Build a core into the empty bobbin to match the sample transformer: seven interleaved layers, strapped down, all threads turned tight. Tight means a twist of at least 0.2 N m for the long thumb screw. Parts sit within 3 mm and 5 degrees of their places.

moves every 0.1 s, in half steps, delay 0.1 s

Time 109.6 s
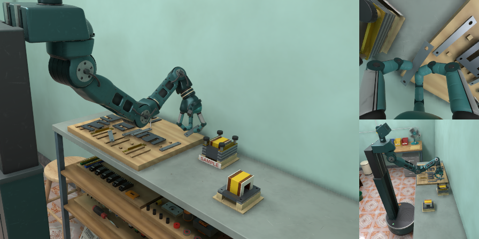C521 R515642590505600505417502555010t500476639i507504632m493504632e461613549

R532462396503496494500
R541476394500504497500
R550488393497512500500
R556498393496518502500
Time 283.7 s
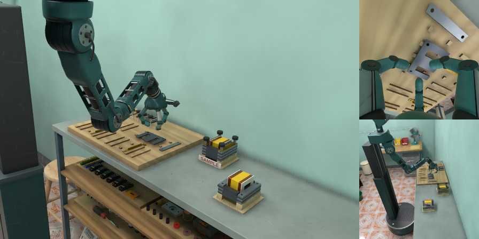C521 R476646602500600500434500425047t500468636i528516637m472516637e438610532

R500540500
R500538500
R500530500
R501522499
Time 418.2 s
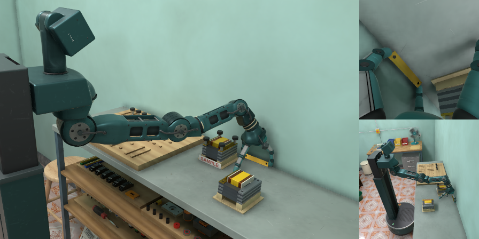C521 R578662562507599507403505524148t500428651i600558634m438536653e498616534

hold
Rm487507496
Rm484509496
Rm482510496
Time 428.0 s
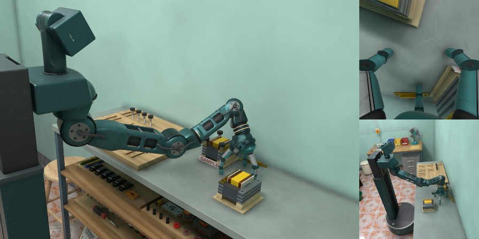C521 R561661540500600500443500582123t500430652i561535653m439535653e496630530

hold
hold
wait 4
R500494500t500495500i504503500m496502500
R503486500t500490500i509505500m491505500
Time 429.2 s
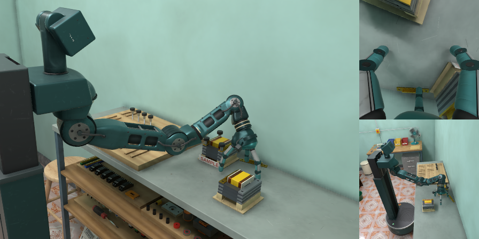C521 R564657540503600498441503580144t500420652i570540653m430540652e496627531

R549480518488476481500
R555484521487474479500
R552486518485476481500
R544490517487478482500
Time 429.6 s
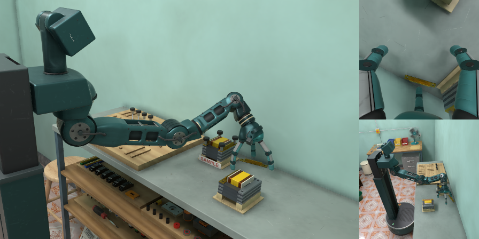C521 R575653544517598491429519568144t500419652i570540653m430540652e496622534

R533492512490484485500
R521496506493490490500
R510498504
hold
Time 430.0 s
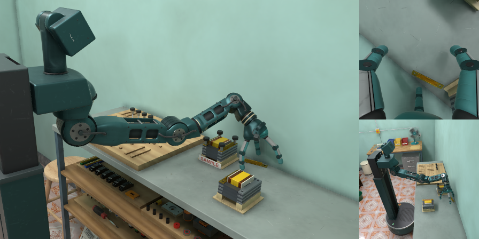C521 R581651546527595486425530559144t500419652i570540653m430540652e496620535

hold
hold
Rt500491498i507504498
Rt500483492i517510491
Rt500476486i517510490
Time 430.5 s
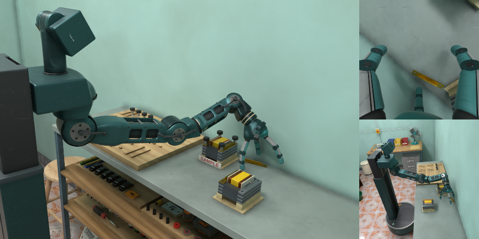C521 R581651546527595486425530559148t500414651i573542652m430540652e496620535

Rt500477485i517510489
Rt500485489i515509488
Rt500490492i512507490
Rt500494495
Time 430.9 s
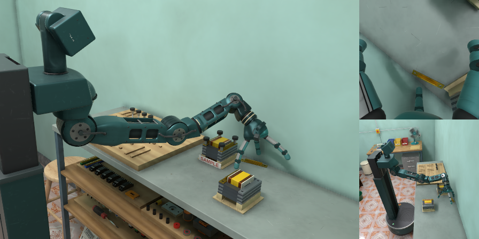C521 R581651546527595486425530559148t500389635i594554638m430540652e496620535

hold
hold
R501504499
R501508499
R500518500
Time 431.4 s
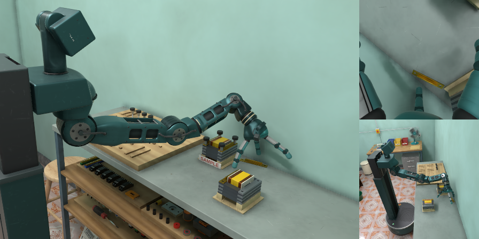C521 R581651546527595486425530559148t500384631i598557635m430540652e496620535

R501524501
R501526501
R499526499
R497520494500502500500
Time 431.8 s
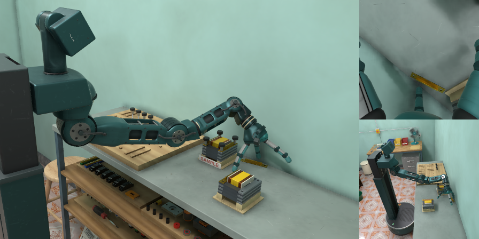C521 R582656546527595486425530559148t500384631i598557635m430540652e496622535

R498512490501502501500
R495506485503504503500
R494504480504506504500
R494502478504506504500
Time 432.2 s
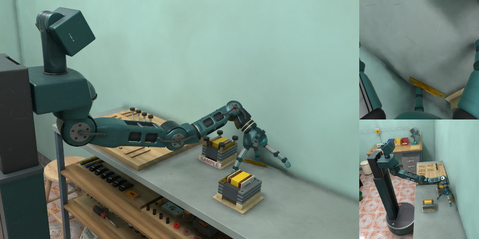C521 R581659544526596487426528560148t500384631i598557635m430541652e495625534

R492502476503506506500
R491502475503506506500
R492500476503506506500
R494502478502506504500
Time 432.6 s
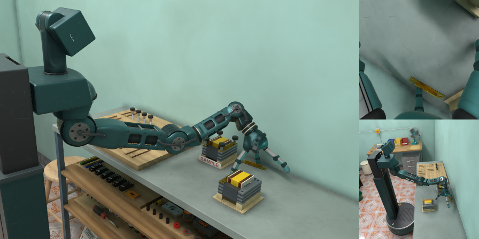C521 R579659539522597488427524564148t500384631i598557635m430541652e496627531

R494500480503504503500
R495500485503504503500
R498500490
R498500496
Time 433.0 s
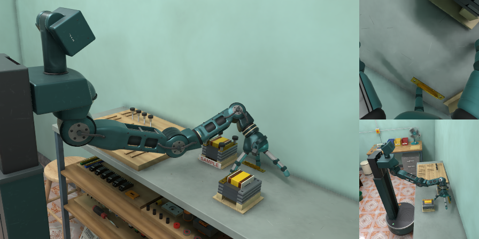C521 R578660535519598490429521567148t500384631i598557635m430541652e497628529

hold
hold
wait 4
R497500497
R494500495
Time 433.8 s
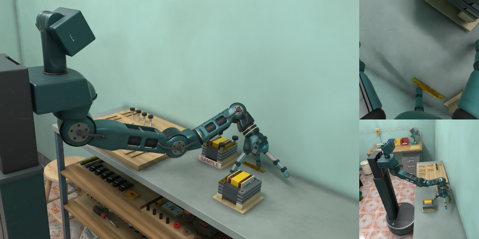C521 R578660534519598490429521568148t500384631i598557634m430541652e497629528

R490502490500500503500
R487500488
R484500485
R481500482500500503500
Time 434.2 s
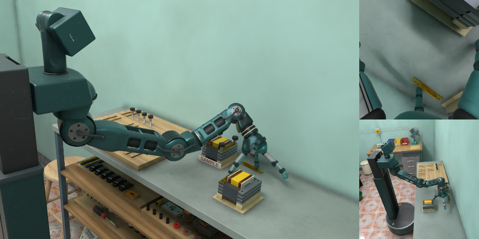C521 R575660532518598490429520568148t500384631i598557635m430541652e496631528

R481500482
R481502482500500503500
R482502484
R485500486500500503500
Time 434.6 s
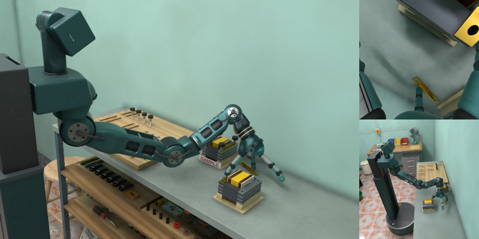C521 R571660529516598490429519568148t500384631i598557634m430541652e495636526

R490500490
R493500493
R497500497501500501500
hold
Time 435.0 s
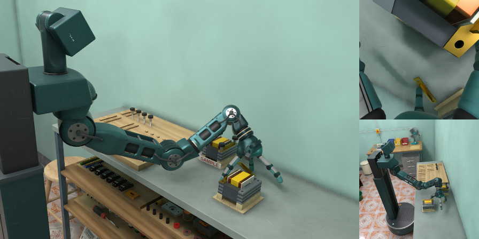C521 R569660527515598490429518568148t500384631i598557634m430541652e494639524

R500500500
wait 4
R497500497
R493500496
R487500493
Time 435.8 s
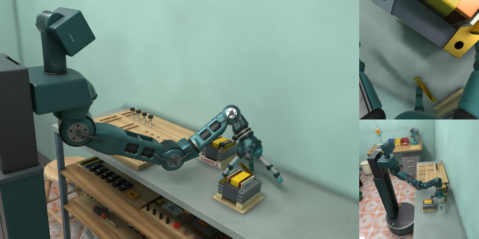C521 R569660527515598491429517568148t500384631i598557634m430541652e494639524

R480500492
R477500490
R476500488
R477500490
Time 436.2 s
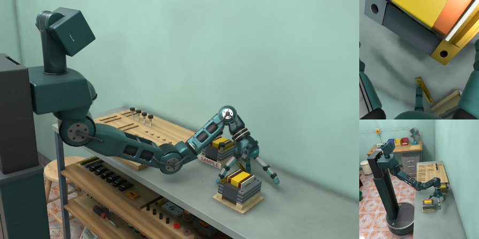C521 R565660525515598491429517568148t500384631i598557634m430541652e492643523

R478500491
R484500493
R491498495
R500492497
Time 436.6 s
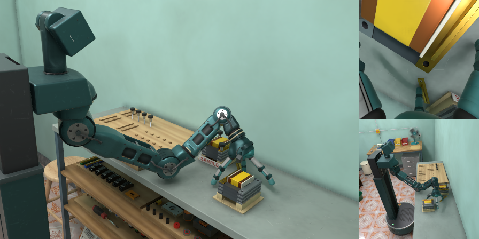C521 R561660523515598491429517568148t500384631i598557634m430541652e490647522

R504484498
R508476500
R508472500
R507474501
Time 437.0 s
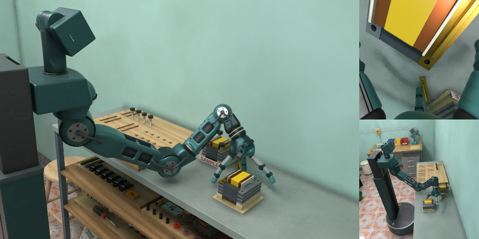C521 R561657523515598491429517568148t500384631i598557634m430541652e492644522

R503482500
hold
hold
hold
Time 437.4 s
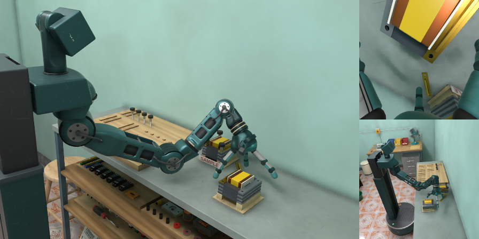C521 R562653523515598491429517568148t500384631i598557634m430541652e493641523

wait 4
R500494500
R500482500e500482500
R500466500e500464500
R500458500e499456501
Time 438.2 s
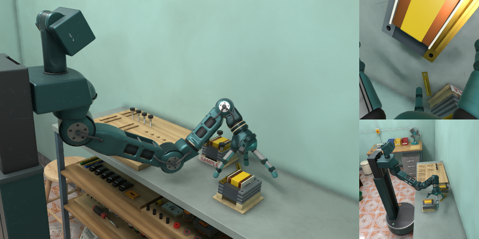C521 R562651523515598491429517568148t500384631i598557634m430541652e494640523

R500462500e500460500
R500472500e500472500
hold
hold
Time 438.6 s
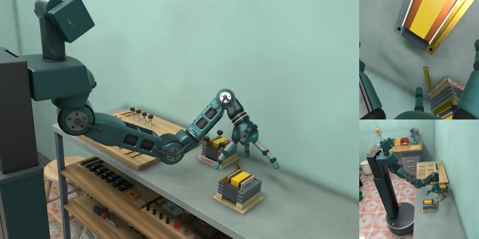C521 R562643523515598491429517568148t500384631i598557634m430541652e493632523

hold
hold
hold
R502494504t500527518i471483518m504498500
R506490511t500541521i466481518m508495500
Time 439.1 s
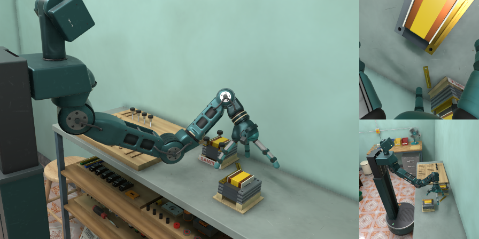C521 R562643523515598491429517568148t500384631i598557634m430541652e493632523

R511484521499496501500t500539517i469482514m510494500
R514480529500488503500i481489504m510494500
R518482539500474506500i487493501m510494500
R521488545500460511500i489493500m510494500
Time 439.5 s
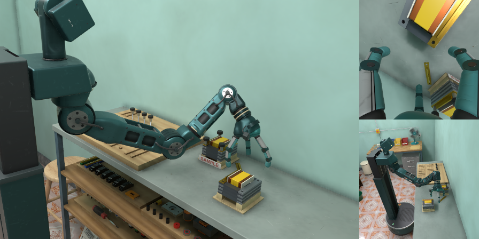C521 R564640527514599491426516565128t500426652i564537652m440535653e495627525

R524494547501446514500t500502500i489494500m504498500
R527500547503438514500t500504500i495497500m504498500
R526502543506438514500t500507500i495497501m503498500
R520502537506446511500t500510500
